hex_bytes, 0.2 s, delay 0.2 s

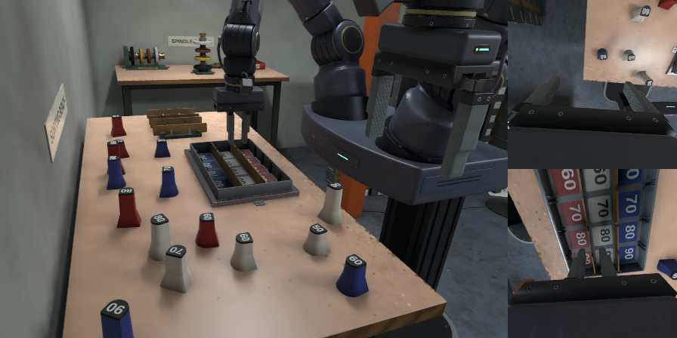R -25 303 854, 0 100 0, -96 0 -29, 22. L 178 135 388, 0 100 0, -35 0 94, 110. Base. Camera 364, 2 41 91, 100 -5 0

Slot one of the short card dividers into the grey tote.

6599677F9803802BA7CC3800800800800800800000800800800
